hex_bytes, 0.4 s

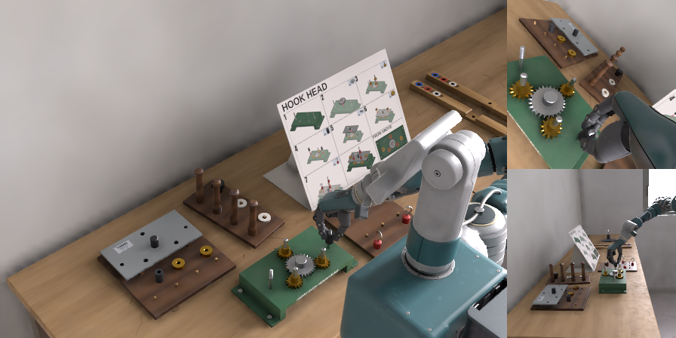R 202 1205 1186, -4 100 -5, -88 -1 48, 11, tips 15 32 125, 24 56 126, 6 59 125, -10 43 56, -22 42 51. Base. Camera 1300, 1 65 76, 100 -2 0

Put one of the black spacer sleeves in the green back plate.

7F37FB908800800800FFF800800800800800800800800800800800800800800800800800800
